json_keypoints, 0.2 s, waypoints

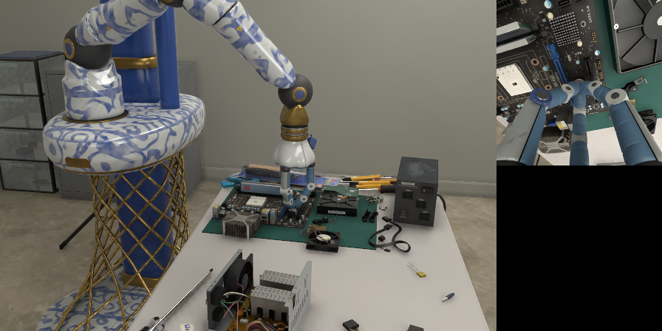R 129 508 32, 1 0 -100, 75 66 1, 0, tips 0 -8 147, 7 4 147, -7 4 147. Camera 1198 653 497, -92 -21 -33, -22 98 -1
{"arm": {"points": [127.4, 508.5, 151.6, 121.3, 501.3, 31.6, 136.3, 514.5, 31.7], "thumb": [0.0, -7.6, 147.3], "index": [7.2, 4.2, 147.5], "middle": [-6.7, 4.3, 147.3]}}

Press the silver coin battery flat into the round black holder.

{"arm": {"points": [127.4, 508.7, 150.3, 121.1, 501.3, 30.3, 136.5, 514.9, 30.4], "thumb": [0.0, -3.1, 145.1], "index": [0.4, 0.2, 143.7], "middle": [-0.9, 1.0, 144.4]}}
